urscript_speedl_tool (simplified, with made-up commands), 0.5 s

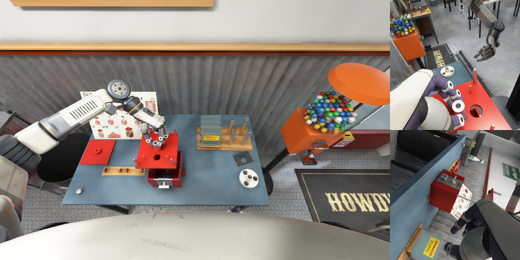R 159 705 84, 2 35 94, -100 0 2, 7, tips 15 31 125, 15 63 126, 6 43 74, -10 40 66, -21 39 60. L -148 524 294, 2 89 -46, -100 4 3, 14, tips 15 -30 125, 24 -59 126, 6 -58 125, -10 -43 56, -22 -41 51. Base. Head 0 56. Camera 865, 0 83 56, 100 0 0

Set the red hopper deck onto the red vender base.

right: speedl(in_tool([0.000, 0.000, 0.000, 0.00, 0.00, 0.00]), a=5)
right: rq_move(236)
right: set_thumb([0.000, 0.000, 0.000])
right: set_index([0.000, 0.000, 0.000])
right: set_middle([0.000, 0.000, 0.000])
right: set_ring([0.000, 0.000, 0.000])
right: set_little([0.000, 0.000, 0.000])
left: speedl(in_tool([-0.076, 0.006, 0.147, 0.00, 0.00, 0.00]), a=5)
left: rq_move(254)
left: set_thumb([0.000, 0.000, 0.000])
left: set_index([0.000, 0.000, 0.000])
left: set_middle([0.000, 0.000, 0.000])
left: set_ring([0.000, 0.000, 0.000])
left: set_little([0.000, 0.000, 0.000])
set_base([0.000, 0.000, 0.000])
set_head([0.00, 0.00])
